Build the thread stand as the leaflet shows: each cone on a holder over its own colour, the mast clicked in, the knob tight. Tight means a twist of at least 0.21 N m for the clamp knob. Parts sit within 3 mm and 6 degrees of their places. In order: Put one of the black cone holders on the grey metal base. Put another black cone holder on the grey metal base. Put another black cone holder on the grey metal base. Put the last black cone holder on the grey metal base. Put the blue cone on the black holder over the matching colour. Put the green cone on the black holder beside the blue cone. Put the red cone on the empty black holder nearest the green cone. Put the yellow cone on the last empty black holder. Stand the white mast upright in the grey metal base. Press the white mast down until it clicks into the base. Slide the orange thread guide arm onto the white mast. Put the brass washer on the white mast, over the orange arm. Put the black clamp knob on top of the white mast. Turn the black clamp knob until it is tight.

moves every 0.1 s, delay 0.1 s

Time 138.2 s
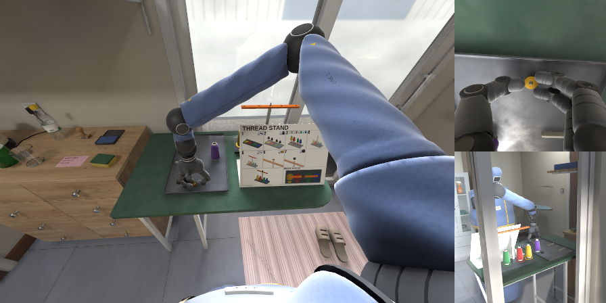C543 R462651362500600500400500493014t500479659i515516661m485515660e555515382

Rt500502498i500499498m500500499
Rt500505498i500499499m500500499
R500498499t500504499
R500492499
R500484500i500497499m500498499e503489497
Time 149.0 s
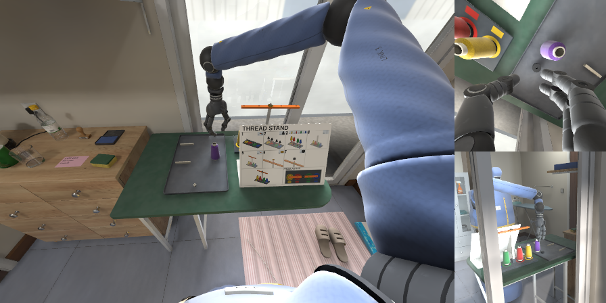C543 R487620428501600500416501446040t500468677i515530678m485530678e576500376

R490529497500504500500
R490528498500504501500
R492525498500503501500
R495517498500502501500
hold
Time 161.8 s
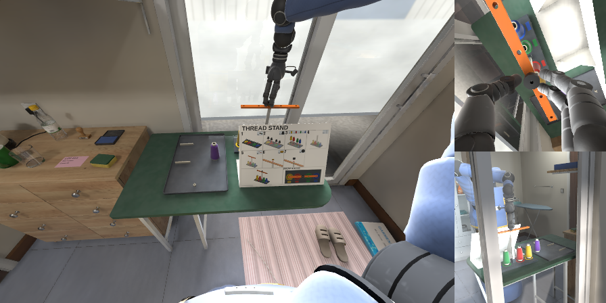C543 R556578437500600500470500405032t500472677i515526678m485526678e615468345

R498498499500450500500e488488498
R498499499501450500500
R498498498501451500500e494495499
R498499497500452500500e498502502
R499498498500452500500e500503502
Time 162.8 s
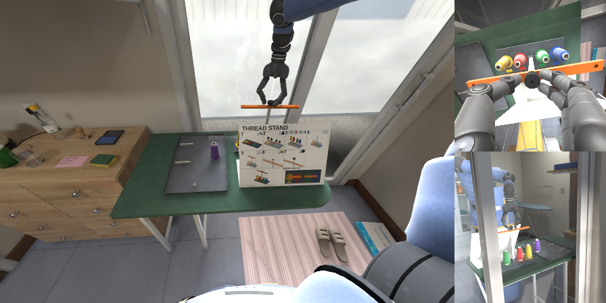C543 R555578436500600500600500495032t500472677i515527678m485526678e611463343

R500499497500462500500t500505500i500495500m500495500
R499498498500481500500e500503503
Rt500505500m500495500
Rt500505500i500501500m500499500
Rt500501500i500499500
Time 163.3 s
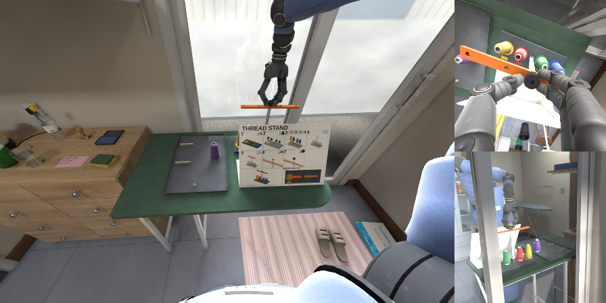C543 R555578436500600500595500530024t500478677i515525678m485523678e611463343

Rt500507497i500493498m500494498
Rt500513495i500487496m500488496
hold
R499498499501511500500e505511506
R499498499500532500500
R499498500500546500500t500512495
R499498500500550499500t500514494i500488496m500488496
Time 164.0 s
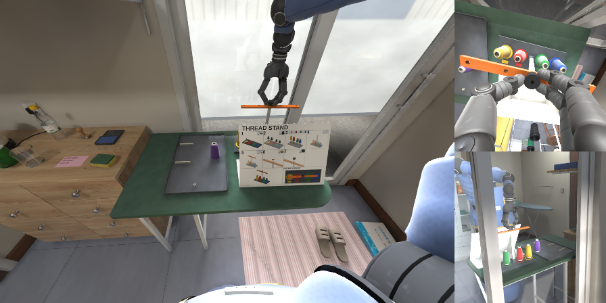C543 R555578436499600500600501499021t500479676i515523678m485521678e615467345

R499498500500551499500t500516493i500486495m500487495
R499498500500551500500t500518493i500484495m500485495e506515509
R500498500500551500500
R500498499500551500500
R500498499500551500500e505514507
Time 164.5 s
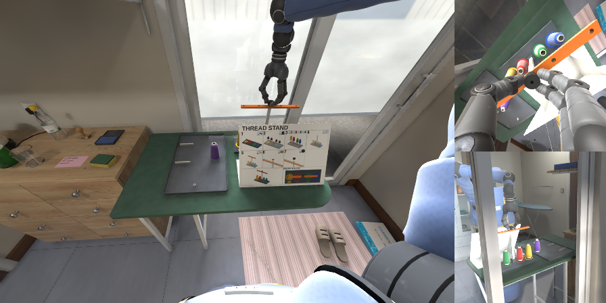C543 R555578436500600500558500419020t500479676i515522678m485521678e619475348

R500498499500551500500
R500498499500550500500
R500498499500549500500e503511506
R500498498500548500500
R500498498500549500500
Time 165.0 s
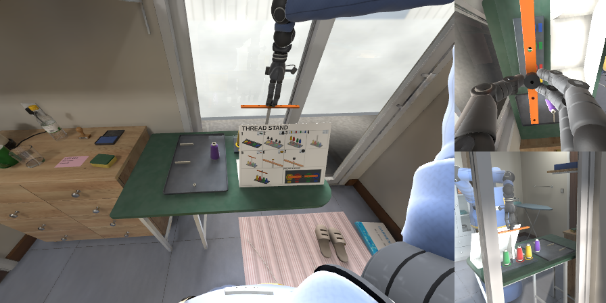C543 R556578437500600500470500405020t500479676i515522678m485520678e622480350

R500498498499549500500e503511505
R500498498499549500500
R499498497500549500500
R499498497500549500500e503508503
R499498497500548500500e499502502
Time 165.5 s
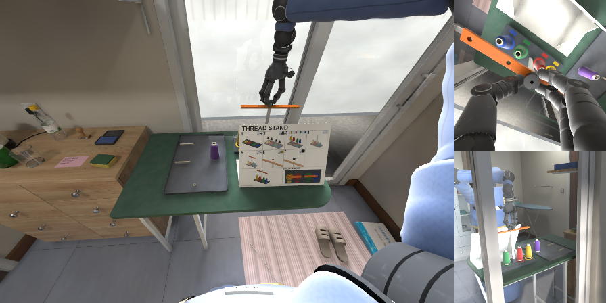C543 R556578436500600500406500466020t500479676i515522678m485520678e625485351

R499498497500548500500e498501502
R499497497500548500500e499502502
R498497497500547500500e499503503
R498498498500547500500e499503503
R498498498500547500500e499502502
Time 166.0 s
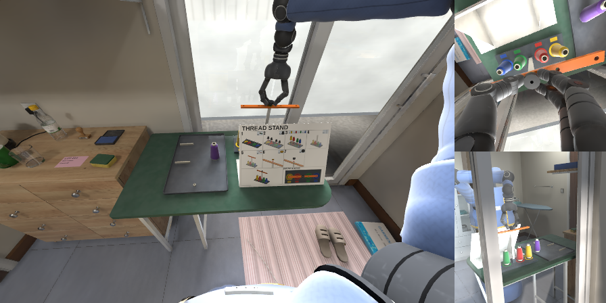C543 R556578435500600500414500551020t500479676i515522678m485520678e624485351

R498497497500546500500e499502502
R497498498500547500500e499502502
R498498498500541500500
R498497498500523500500e499503502
R498498499500508500500
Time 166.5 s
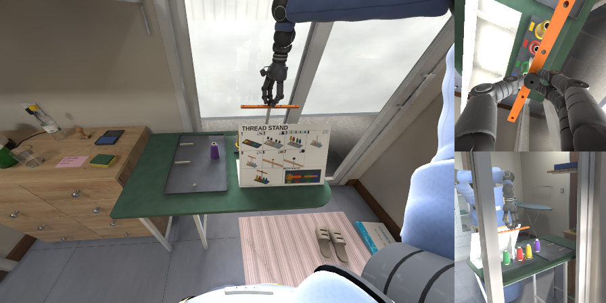C543 R556578435500600500476500597020t500479676i515522678m485520678e624485351

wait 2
Rt500512496i500490497m500491497
Rt500503499i500498499m500498499
Rt500499500i500501500m500501500
R499498498t500498500i500502500m500502500
Rt500497500i500503500m500503500
Rt500497500i500504500m500504500
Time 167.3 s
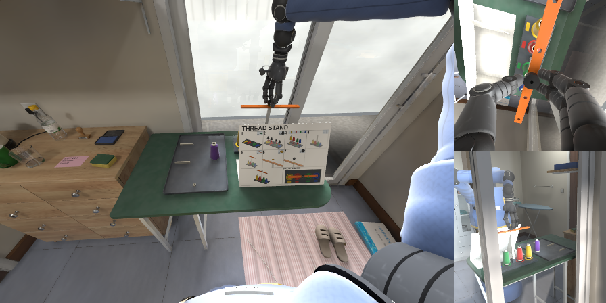C543 R556578435500600500479500598026t500476677i515524678m485523678e624485351

Ri500503500
R499498499i500501500
Rt500499500
Rt500499500m500501500
R499498498500494500500t500499500e498496499
R500498498500476500500t500499500e496491497
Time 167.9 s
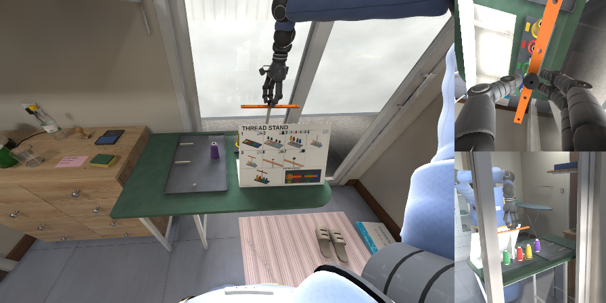C543 R556578435500600500478500598031t500473677i515527678m485526678e624484351

R500498499500459500500
R500499499500452500500e495493498
R500499500501451500500
R500498500501451500500e495492498
R500498500500451500500
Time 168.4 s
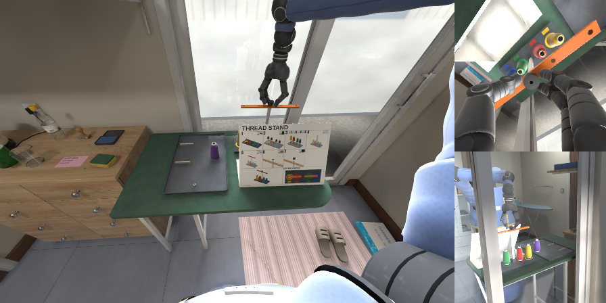C543 R556578435500600500416500555032t500472677i515527678m485526678e622478348

R499498500500451500500e493491499
R499498500500452500500
R499498500500451500500e492491498
R499499500501451500500
R499498500501450500500e491490497
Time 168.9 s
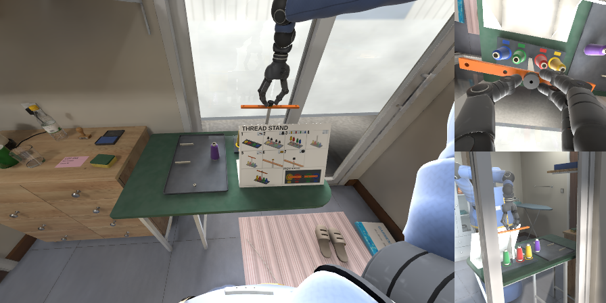C543 R556578436500600500406500467032t500472677i515527678m485526678e618473347

R498498499500449500500
R498498499500449500500
R498498499500450500500e489489498
R498498499501451500500
R498498499501451500500
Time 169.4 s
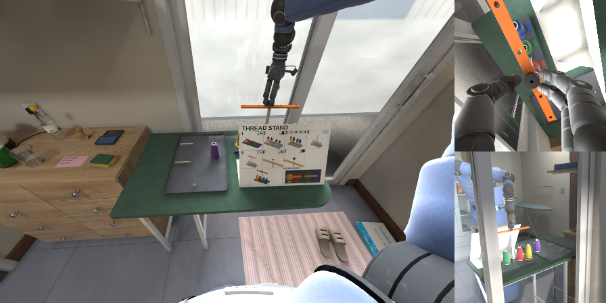C543 R556578437500600500471500404032t500472677i515527678m485526678e613466344

R498498498500451500500
R498498498500451500500e495498501
R498498498501451500500e500502502
R498499498501451501500e501503502
R498498498500451500500e499503502
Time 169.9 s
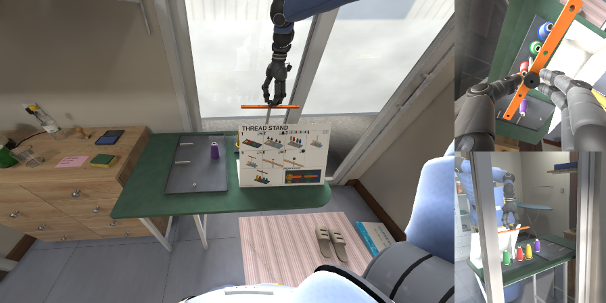C543 R555578436500600500558500418032t500472677i515527678m485526678e611463343

R499498497500451500500e499503503
R498498497500452500500e500502503
R499498498500451500500e500502503
R499498498500451500500e500503502
R499499497500454500500t500505500i500495500m500495500e501504502
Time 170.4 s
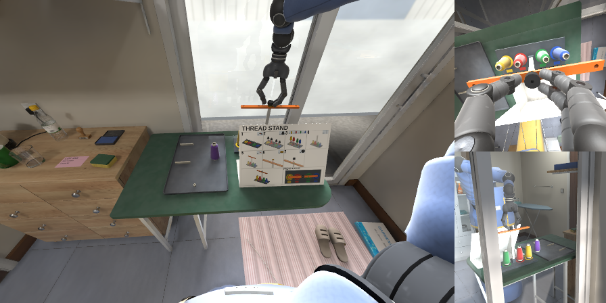C543 R555578436500600500600500495032t500472677i515527678m485526678e611463343

R499498498500471500500i500494500
Rt500505500i500494500m500495500
Rt500505500i500500499m500495500
R499499498t500505500m500499500
Rt500506498i500492498m500494498
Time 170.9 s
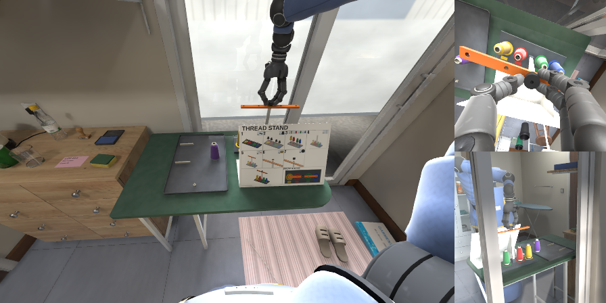C543 R555578436500600500596500530022t500479677i515524678m485522679e611463343

Rt500511495i500487496m500490496
Rt500512494i500485496m500488495
R499498499501503500500t500513495m500488496
R499498499501521500500e509515508
R499498499500540500500i500489497
R499498500499549500500t500514494i500487496m500488496
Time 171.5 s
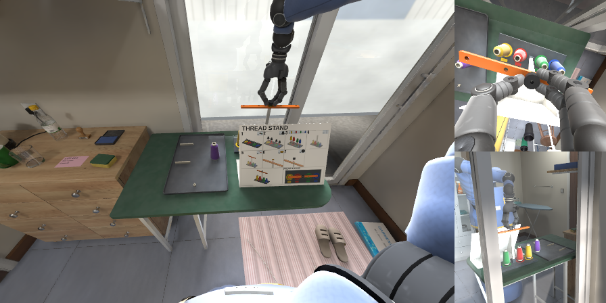C543 R555578436500600500600500509019t500479676i515521678m485520678e614467344

R499498500500551500500t500517493i500486495m500487495
R499498499500551500500t500519492i500484495m500485495e507515508
R499497499500551500500
R499498500500551500500
R500498500500551500500e505514507
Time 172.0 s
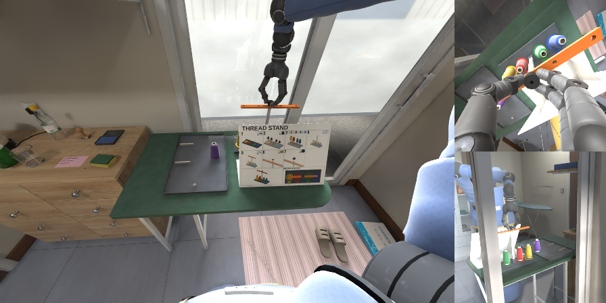C543 R555578436500600500566500425019t500479676i515520678m485520678e619474347

R500497499500551500500
R499498499500550500500
R500498499500549500500e504512506
R500497499500549500500
R499498498500549500500
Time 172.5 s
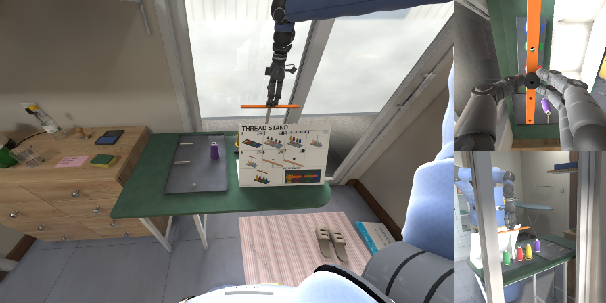C543 R556578437500600500478500402019t500479676i515520678m485520678e621480350

R500498498500549500500e504511505
R500497498500549500500
R499497498500548500500
R499498498500548500500e502509504
R499497498500549500500e500504502
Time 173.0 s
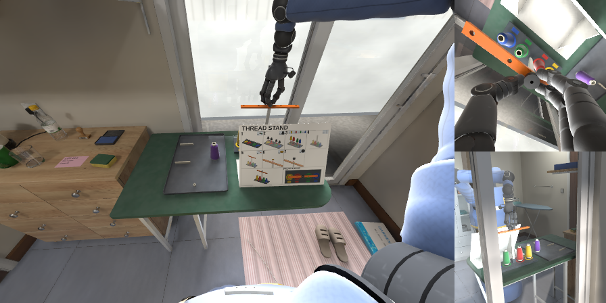C543 R556578436500600500410500457019t500479676i515520678m485520678e624485351

R499497497500549500500e499502502
R499498497500548500500e499501502
R499497498500547500500e499502502
R498497498500547500500e499502502
R498497497500547500500e499502502
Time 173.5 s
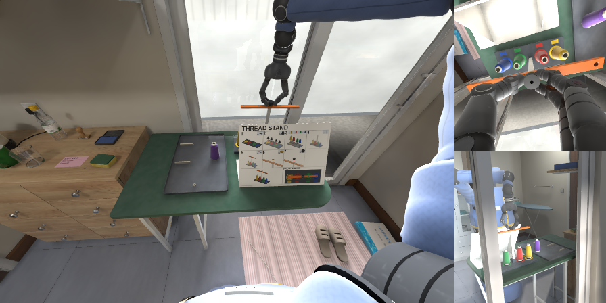C543 R556578436500600500410500543019t500479676i515520678m485520678e625485351

R498497497500547500500e499502502
R498497498500548500500e498502503
R498497498500547500500e498502503
R498497498500533500500
hold
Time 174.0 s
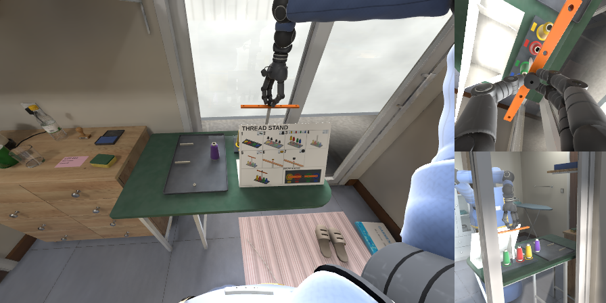C543 R556578435500600500473500596019t500479676i515520678m485520678e625485351

Rt500518493i500486495m500486495
R499497499500500500500t500513495i500490496m500490496
Rt500511496i500491497m500492497
Rt500505498i500496499m500496499
Rt500500499i500501500m500501500
Rt500499500i500502500m500502500
R499498498t500498500i500503500m500503500
Rt500497500i500504500m500504500
Rt500495500i500505500m500505500
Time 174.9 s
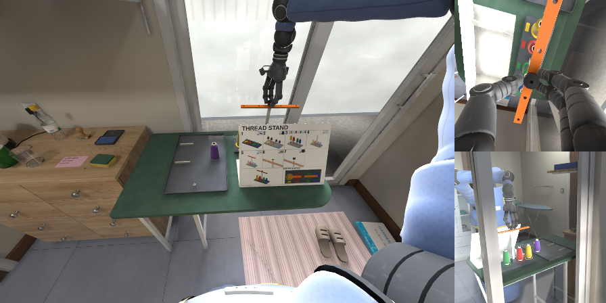C543 R556578435500600500479500598025t500476677i515523679m485523678e625485351

Rt500497500
Ri500502500m500502500
hold
R499498499500499500500i500499499
R499498499500484500500e494491499
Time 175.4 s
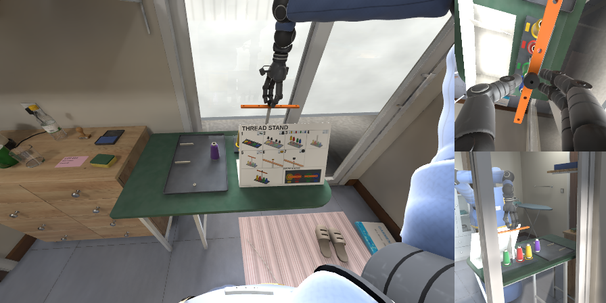C543 R556578435500600500478500598032t500472677i515527679m485527678e625485351

R500498499500464500500
R499497498500453500500e494489497
R500499499500452500500
R500498500501451500500e494492498
R500499500501452500500
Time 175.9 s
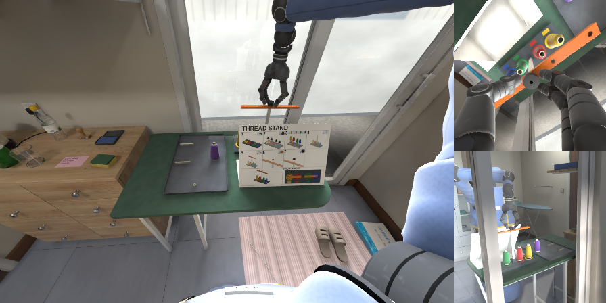C543 R556578435500600500415500553032t500472677i515526678m485527678e622479349

R500498500501452500500e494492498
R500498500500451500500
R499498500500451500500e491491499
R499499500500452500500
R498498500501451500500
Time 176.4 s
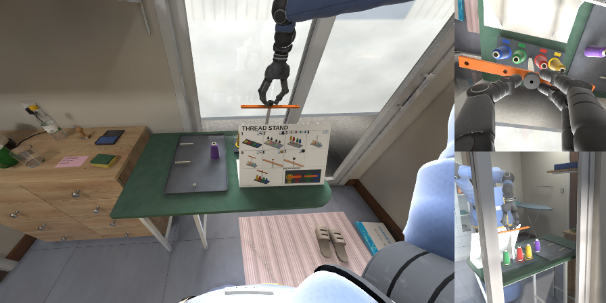C543 R556578436500600500406500466032t500472677i515526678m485527678e618473347

R498498499501449500500e491490498
R499498499501448500500
R498497499501449500500e488488497
R497498499500450500500
R497498499500451500500
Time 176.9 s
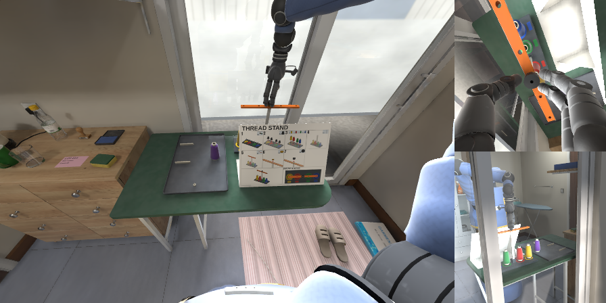C543 R556578437500600500473500404032t500472677i515526678m485527678e613466344

R498498499500452500500
R498499498501451500500e495495500
R498499498501451500500e499500501
R499498498500451500500e500502502
R499498498500451500500e500503502
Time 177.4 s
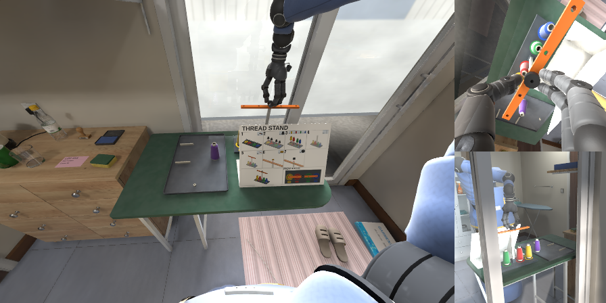C543 R555578437500600500559500420032t500472677i515526678m485527678e611463343

R498498498500451500500e500503502
R498499497500451500500e500503502
R498498497500451500500e500502502
R499498497500451500500e501502502
R499498498500452501500t500501500m500499500e501503502
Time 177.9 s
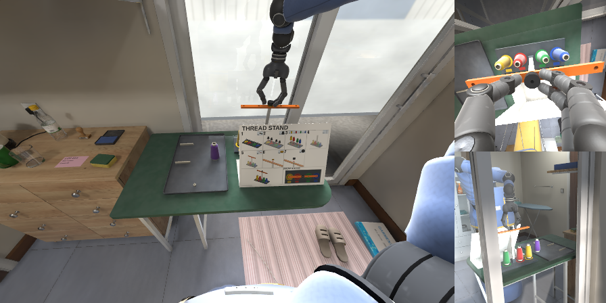C543 R555578436500600500600500498032t500472677i515526678m485527678e611463343

R499498498500464501500t500505500i500496500m500494500
R500498498500483500500
R499498498t500505500i500496500m500494500
Rt500505500i500496500m500494500
Rt500505500i500501500m500499499
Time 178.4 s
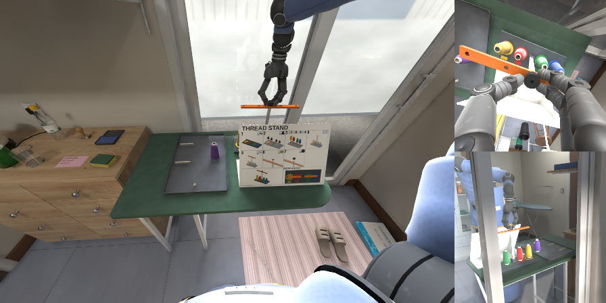C543 R555578436500600500595500530022t500478677i515523678m485521679e610462342

Rt500504498i500496499m500495498
Rt500511495i500491497m500490496
Rt500517492i500484495m500484494
R499498499501513500500t500517492m500484494e509515508
R499498500501534500500t500518493i500485495
R500498500500547500500t500517493m500484494
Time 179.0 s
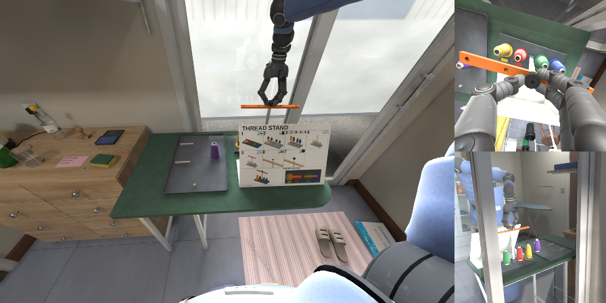C543 R555578436500600500600500507018t500480676i515521678m485520678e614466344

R499498500500550500500
R499498500500551500500i500486495m500485495
R499497500500552500500e505514508
R500498500500551500500
R500498499500551500500
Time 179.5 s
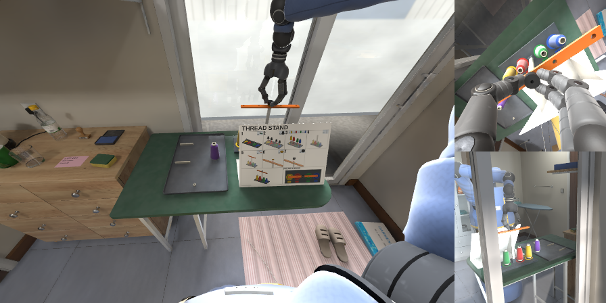C543 R555578436500600500564500423018t500480676i515521678m485520678e618473347

R500497499500551500500e504513507
R500498499499550500500
R500498499499550500500
R500497499500549500500e505511505
R500497498500549500500
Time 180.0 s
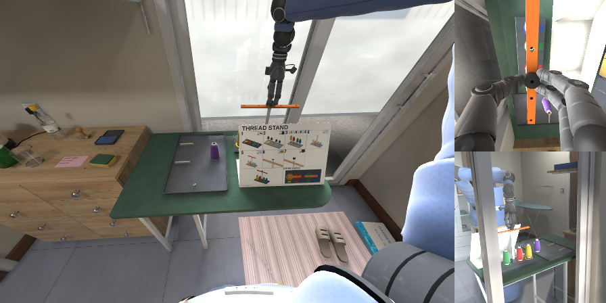C543 R556578437500600500477500403018t500480676i515521678m485520678e621479349

R500497497500549500500
R500497498500549500500e503511505
R500498498500549499500
R499497497500548499500
R499497497500549500500e502507504
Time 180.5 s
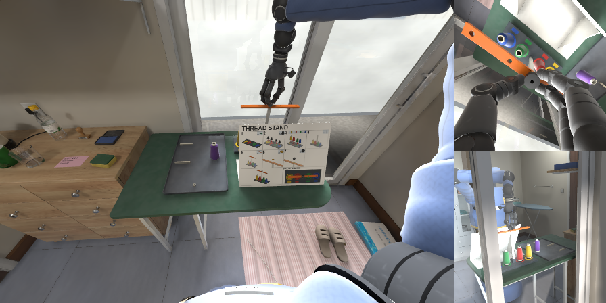C543 R556578436500600500409500459018t500480676i515521678m485520678e624485351

R499497497500549500500e500502502
R499497497500548500500e499501501
R498497497500547500500e499502501
R498497497500547500500e499502502
R498497497500547500500e499502502
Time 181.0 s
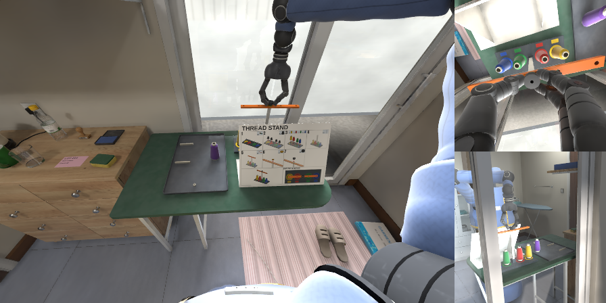C543 R556578435500600500411500545018t500480676i515521678m485520678e624485351

R498497497500547500500e499502502
R498497498500548500500e499502502
R497497498500548500500e499502502
R497497498500539501500
R498497499500520501500e499502502
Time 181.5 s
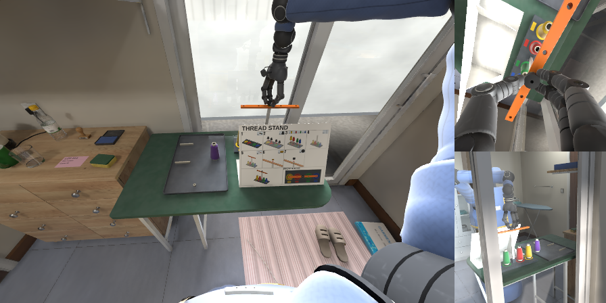C543 R556578435500600500474500596018t500480676i515521678m485520678e625485351

R498497499500506500500
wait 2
Rt500510496i500492497m500492497
Rt500501500i500499500m500499500
Rt500499500i500501500m500501500
Rt500498500i500503500m500503500
Rt500497500i500504500m500504500
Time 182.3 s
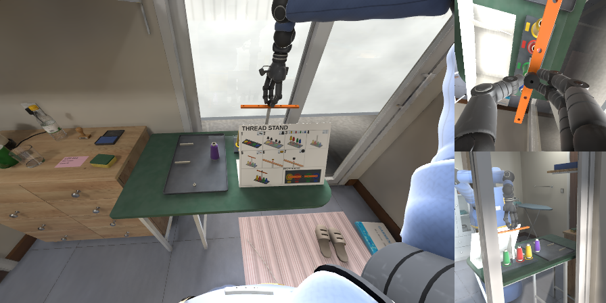C543 R556578435500600500479500598022t500477677i515522678m485521679e624484351

Rt500497500i500504500m500504500
Ri500502500
Rm500503500
R500499498t500498500
Ri500501500
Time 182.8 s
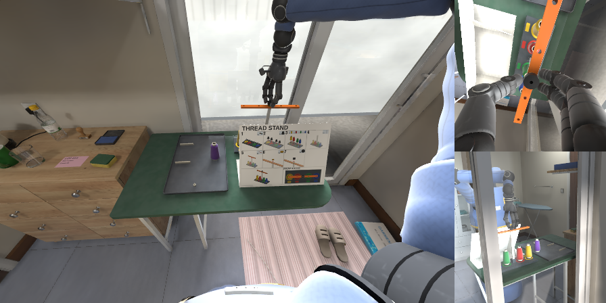C543 R556578435500600500479500598030t500474677i515526678m485526679e624484351

R500498499500491500500e497497500
R500498499500472500500e495491498
R499498499500457500500
R500499499500452500500e495493498
R500498500501451500500
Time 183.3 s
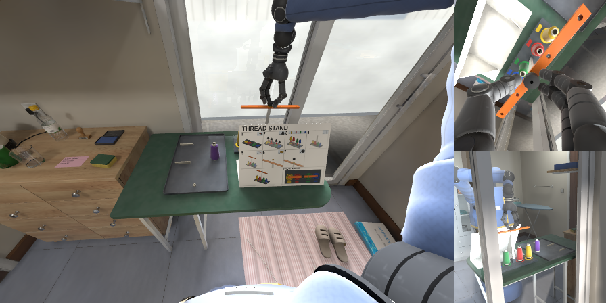C543 R556578435500600500431500573032t500472677i515526678m485527679e623480349

R500498500501451500500e495492498
R500498500500451500500
R500498500500452500500
R499498500500452500500e493492498
R499498499500451500500
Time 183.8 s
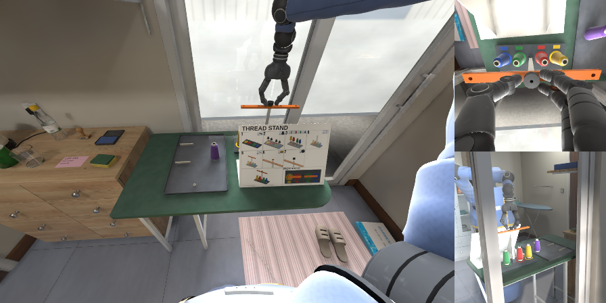C543 R556578436500600500400500491032t500472677i515527678m485527679e620475347

R498498499501450500500e491490497
R498498500501450500500
R498498500500449500500e490489498
R498498500500449500500
R498498499501449500500e489489497
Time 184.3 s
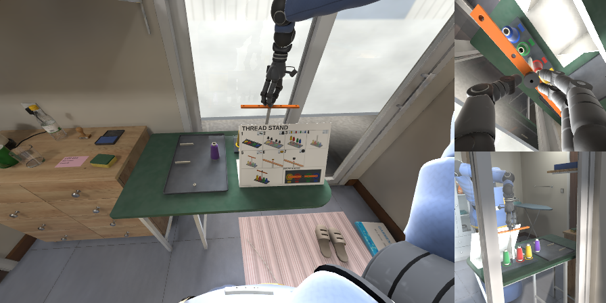C543 R556578437500600500449500414032t500472677i515527678m485527679e615468345

R498499498501450500500
R498498498501451500500
R498498498500451500500
R498499498500451500500e496499502
R498498499500451500500e500503503
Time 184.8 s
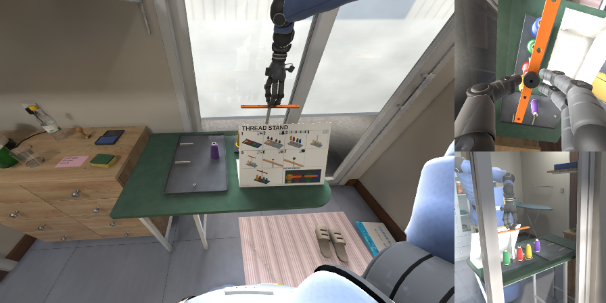C543 R555578437500600500538500407032t500472677i515527678m485527679e611463343

R499498498500452500500e501503503
R499498498500452500500e500502502
R498498497501452500500e500503502
R498498497501451500500e500503502
R499498497500451500500e500503502
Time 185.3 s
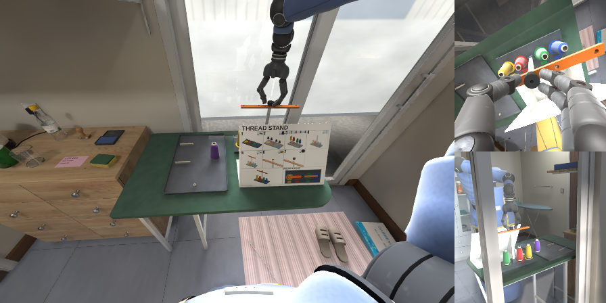C543 R555578436500600500596500472032t500472677i515527678m485527679e611463343

R499498498500451500500e500503503
R499499498500457500500t500505500i500495500m500494500
R499499498500475500500e500503503
R499498498t500505500i500495500m500494500
Rt500505500i500499500m500498499
